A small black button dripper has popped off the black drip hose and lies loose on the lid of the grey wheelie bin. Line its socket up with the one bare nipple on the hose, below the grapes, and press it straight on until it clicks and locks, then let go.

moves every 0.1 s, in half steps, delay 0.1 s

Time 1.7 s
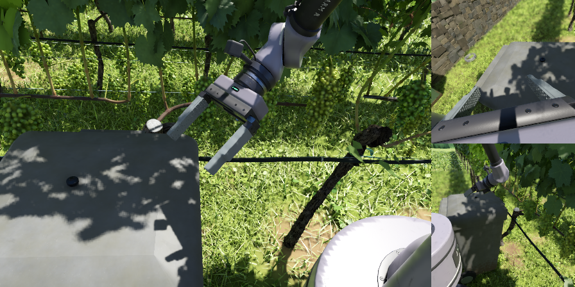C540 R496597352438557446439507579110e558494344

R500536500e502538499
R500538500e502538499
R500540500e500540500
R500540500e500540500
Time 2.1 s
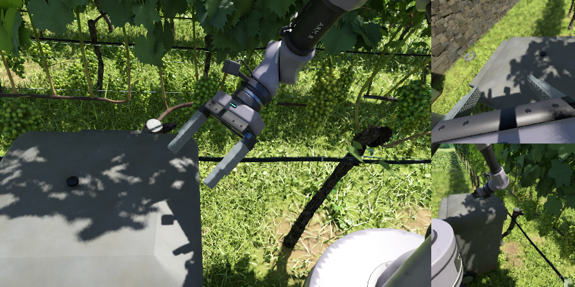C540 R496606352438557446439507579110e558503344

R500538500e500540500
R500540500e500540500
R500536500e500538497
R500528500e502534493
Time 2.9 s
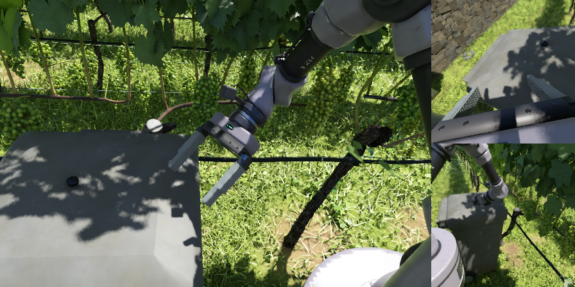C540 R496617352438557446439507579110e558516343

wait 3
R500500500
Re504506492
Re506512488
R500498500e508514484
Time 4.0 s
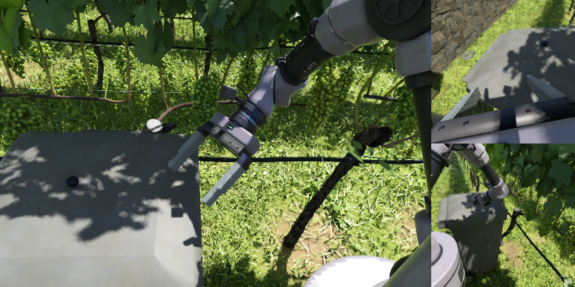C540 R496617352438557447439507579110e560520339

R500500500e509524483
Re508522484
Re506520488
R500502500e504516492
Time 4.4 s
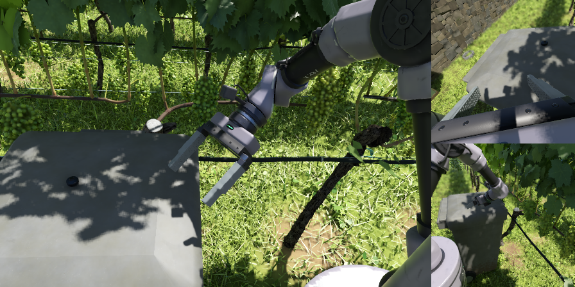C540 R496617352438557447439507579110e562525334

Re503512495
hold
hold
hold
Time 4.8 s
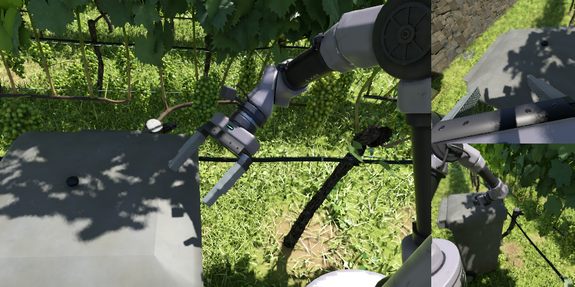C540 R496617352438557446439507579110e563528333

hold
R475502504499506506467
R448500508497512512500
R420500512495516517500
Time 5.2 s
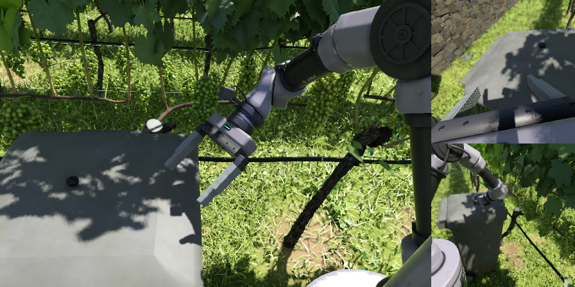C540 R492617353434555448441506580110e562528333

R404500518495520522500
R398502520495522522500
R398502520495524519500
R398504520495526519500
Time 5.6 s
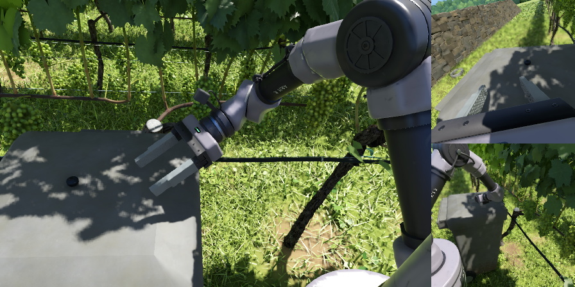C540 R471618357421542456452501588077e555533337

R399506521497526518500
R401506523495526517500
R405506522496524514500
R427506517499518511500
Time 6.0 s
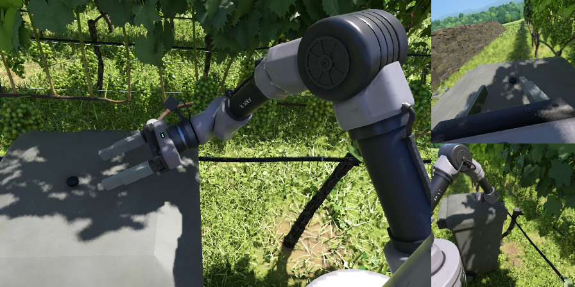C540 R449619361410530469467500595077e545539339

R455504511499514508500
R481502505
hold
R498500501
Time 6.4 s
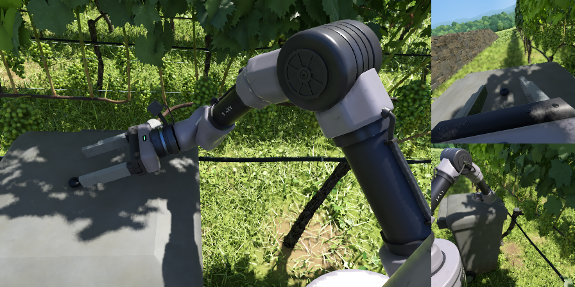C540 R441620363407526475475500597077e539543339

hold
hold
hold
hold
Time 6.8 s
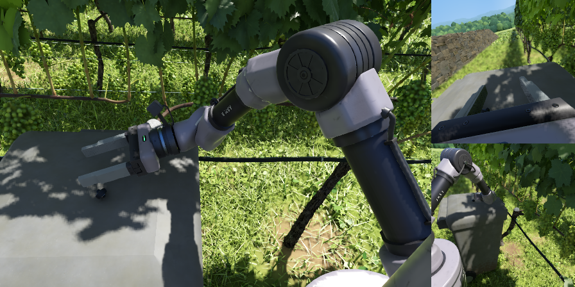C540 R440620363406526476475500597077e539543339

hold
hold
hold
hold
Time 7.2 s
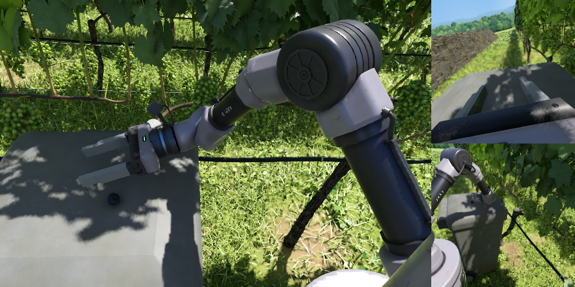C540 R440620363406526476475500597077e539543339

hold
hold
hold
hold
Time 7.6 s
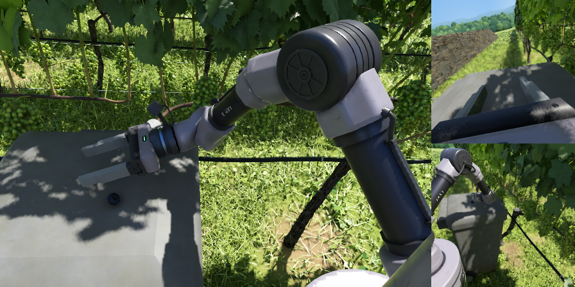C540 R440620363406526476475500597077e539543339

hold
R512496493497508500500
R526492484496518501500
R541488478496528501500
R550490473496534498500
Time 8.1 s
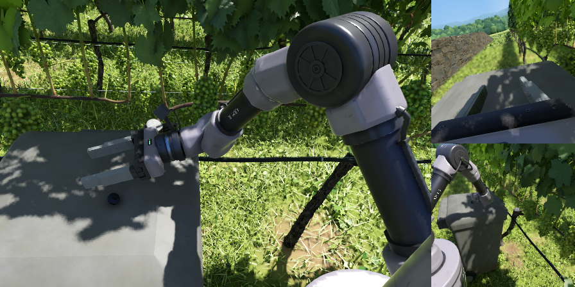C540 R444618361404525485485502599077e541539336

R556494468498536494500
R559502465500536490500
R561508464501534489500
R561512464503532488500
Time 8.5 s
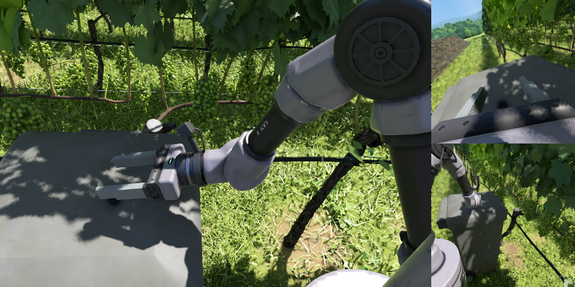C540 R457618354405529511512503599077e548528323

R549512471503524488500
R532510482501516492500
R514506492
hold
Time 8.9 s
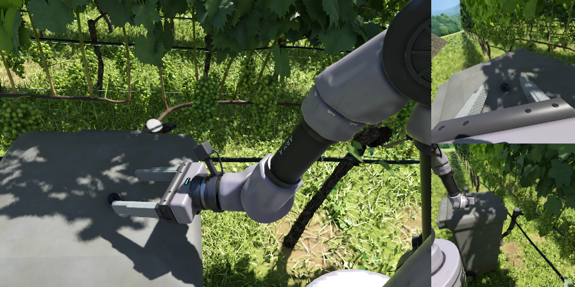C540 R467620349410536526528500596077e553522312

hold
hold
hold
R473514508502500506478
R450526514504498512500
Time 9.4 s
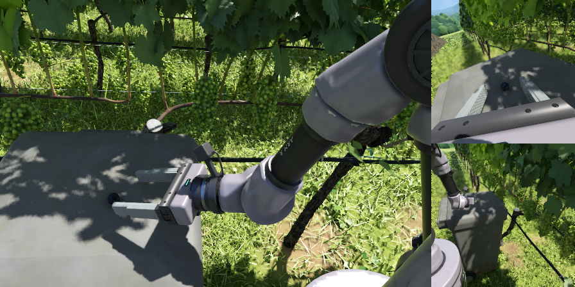C540 R466620349410535527528500596077e553522312

R452534513504498512500
R471528508503498510500
R484520505
R491512502501500504500
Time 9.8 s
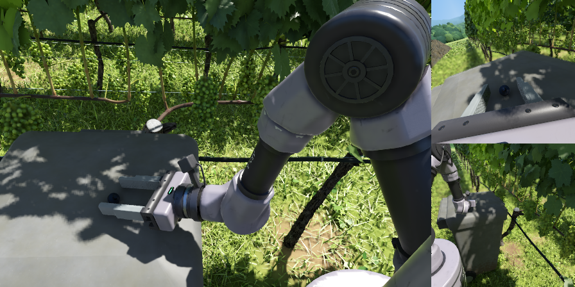C540 R457627352407527526527500596055e540531320

R497504500
hold
hold
hold
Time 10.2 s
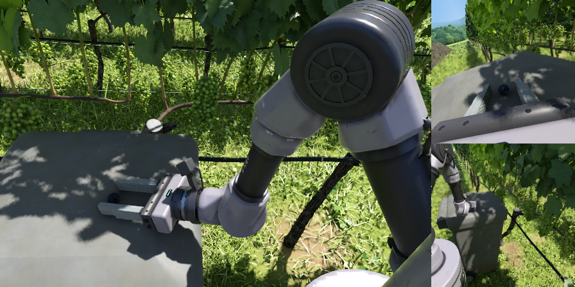C540 R457628352407526526527500596055e537533322

R500502500500500500460
R500500500500500500460
R500500500500500500460
hold
hold
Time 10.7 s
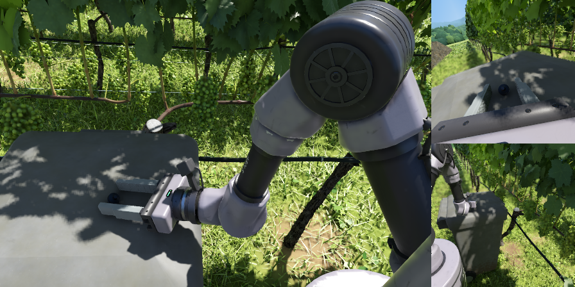C540 R457628352407526526527500596047e537533322

R500500500500500500464
hold
hold
R499498498498494494500
R498494497496484483500
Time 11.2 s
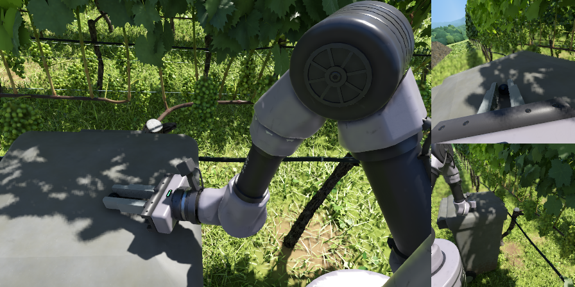C540 R457628352407526526527500596023e537533322

R499494498494478474500
R500496500493478469500
R500498500495478468500
R502500499498478468500
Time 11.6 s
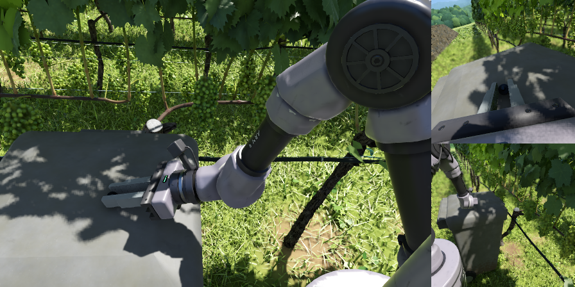C540 R456627351410542512513500599023e546528320

R502504499501478469500
R499506498501478469500
R499508498501478469500
R500512497502476470500
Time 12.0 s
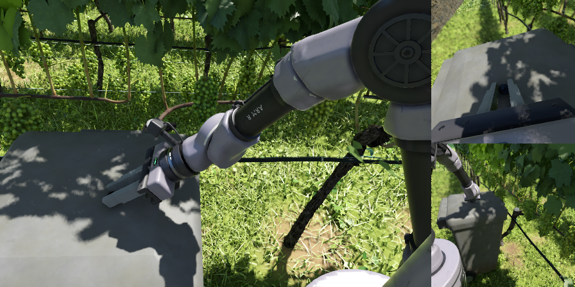C540 R456627351421562497496500600023e550525318

R502510499503482478500
R503506500501492489500
R503502498499498496521
hold
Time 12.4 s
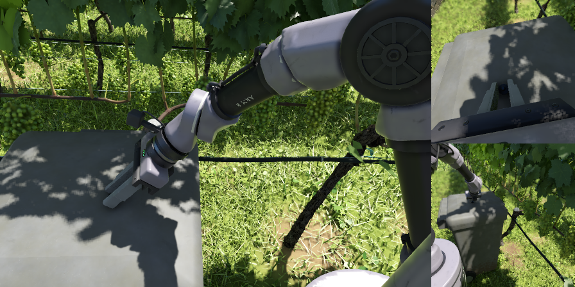C540 R456629351433574489484499599023e548527319

hold
hold
hold
hold
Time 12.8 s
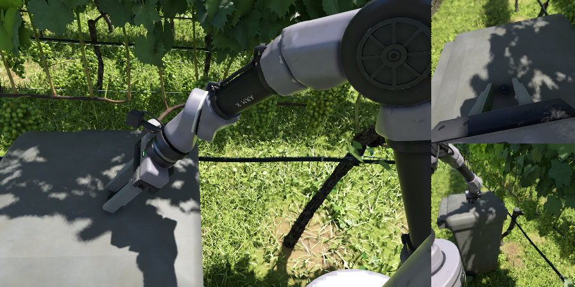C540 R456629351434574489484500599044e548527319

R499500498497500510507
R499498498496500524500
R499496498493500533500
R498494501493500536500
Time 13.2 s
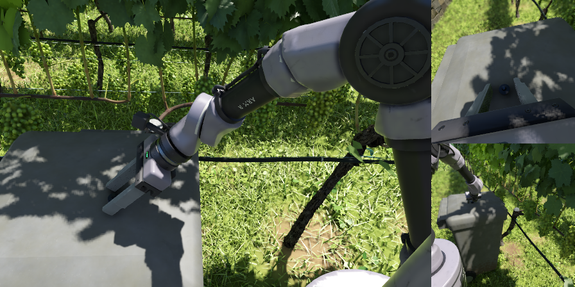C540 R456629350428568488484500599051e548527320

R498496501494500538500
R497498500494500538500
R497498500494500538500
R497498500494500538500
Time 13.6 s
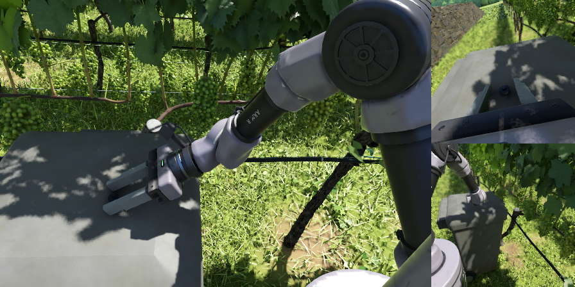C540 R456628350412545486484500599051e546531328

R500498500494500531500
R500500500
hold
hold
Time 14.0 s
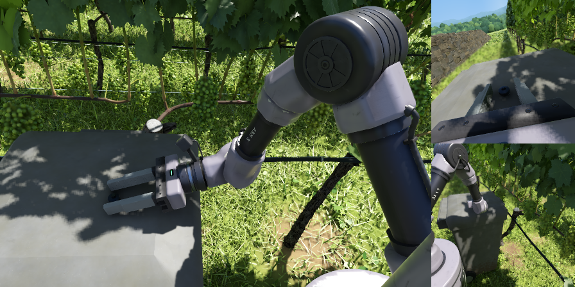C540 R456628351405526485484500599051e543538335

R500500500500500500460
R500500500500500500460
R502500499500500500460
R500500500500500500461
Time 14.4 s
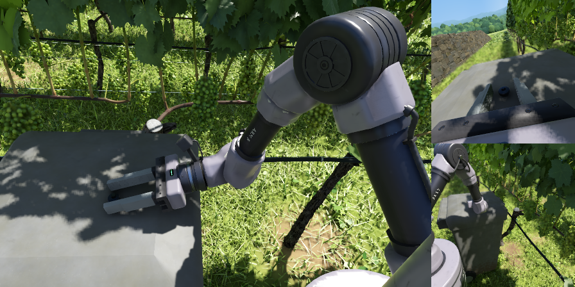C540 R456628351405526485484500599039e543538335

R500500500
hold
R500498500
R500478500
R504454502
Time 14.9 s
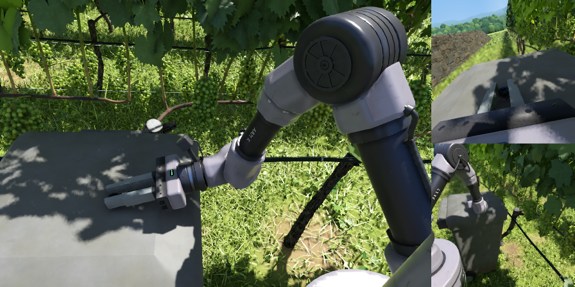C540 R456627351405526485484500599023e543538335

R522430511
R535420521
R525446516
hold
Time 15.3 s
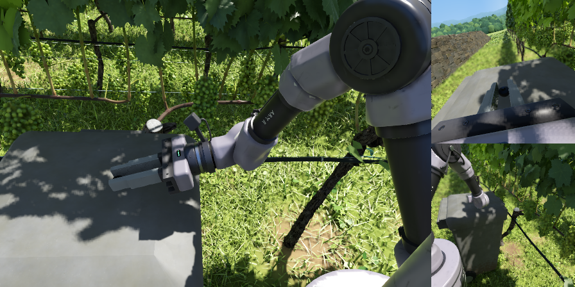C540 R460614353405526485484500599023e552529329

R498500501
hold
R504498502502500499500
R520498512514500492500
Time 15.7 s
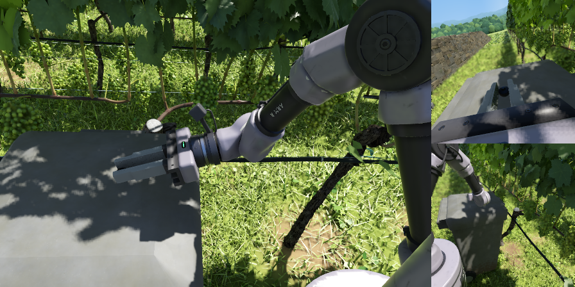C540 R461612354405526484484500599023e553528328

R540498522526500484500
R547498524531500481500
R546500525531500478500
R547500527531500478500
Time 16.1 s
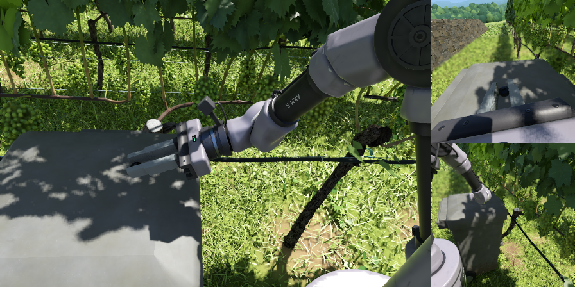C540 R468611358408537490483486598023e559524323

R550498527531500478500
R547498527531502478500
R548500528531502478500
R549500530531502478500
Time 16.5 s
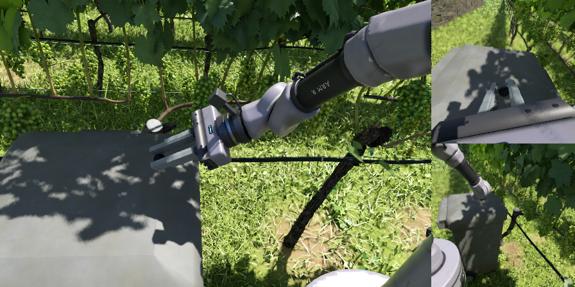C540 R479611363415552501480466592023e567519314

R549502530531504475500
R549504530531504475500
R551504531530504476500
R550508534528504475500
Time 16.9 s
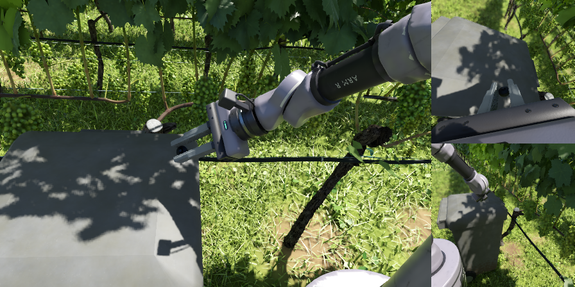C540 R490611370425564516474449582023e572517306

R551510536527504473500
R551510536527506473500
R554514536527506473500
R554518536529504472500
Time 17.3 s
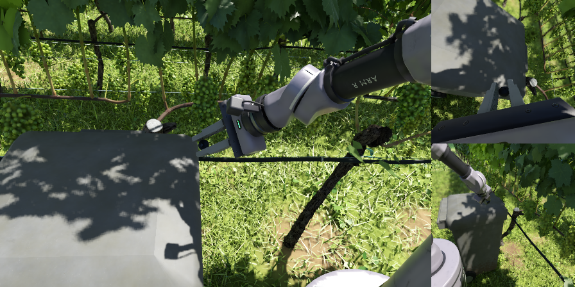C540 R501613377438572532466439571023e575516301

R554520539528504470500
R552524540525504470500
R552528540525504470500
R552532540523504468500
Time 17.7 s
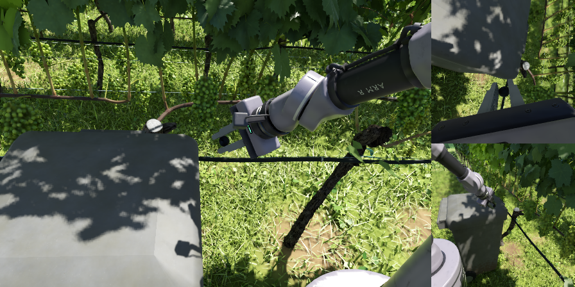C540 R513617386454575548454434559023e576515300

R551536538523502468500
R550540540522500467500
R548542541521500468500
R545544541521500468500
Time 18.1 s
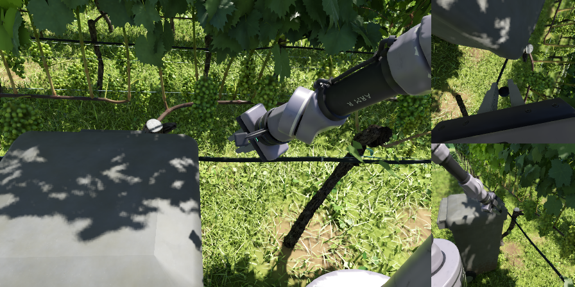C540 R524624395472574561439438549023e572516305

R542546540521498468500
R541550539519496467500
R540554540519494467500
R535558541519492467500
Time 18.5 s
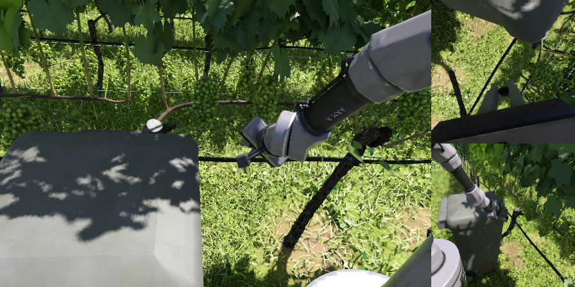C540 R533633404488570571424448539023e565520317

R532560541521490468500
R532564541519488469500
R530568540520488471500
R525574541522486473500
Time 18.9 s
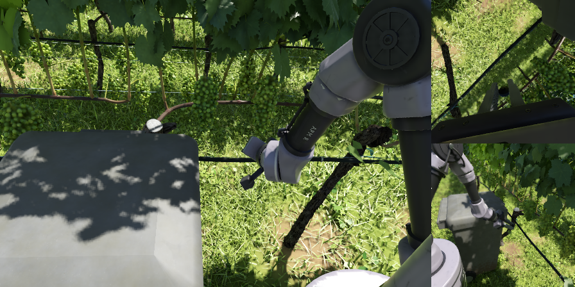C540 R541647413498561580411463526023e556531334

R522578544522484473500
R521582545524482476500
R516584543525482480500
R512586541528482483500
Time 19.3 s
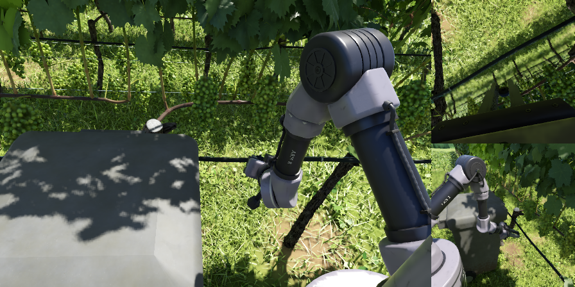C540 R546663423499547588403479510023e551552355

R510584538530480486500
R507578535532480489500
R507572531532482492500
R507566528533484494500
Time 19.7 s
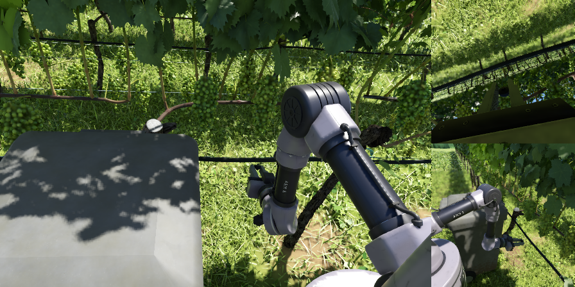C540 R549681432491527596401490493023e554583371

R506558523533486494500
R504544517530490496500
R503530510523492497500
R502520503514494499500
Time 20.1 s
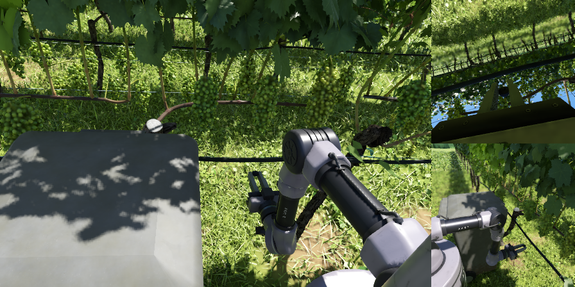C540 R550693438482504598402498482023e561611374

R501512502507498499500
hold
hold
hold
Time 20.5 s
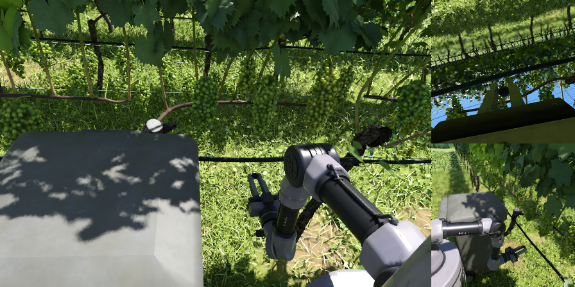C540 R550696439480497598402500480023e564618374

R490512510503498500500
R480526523507498502500
R470540537507498502500
R463546547508496501500
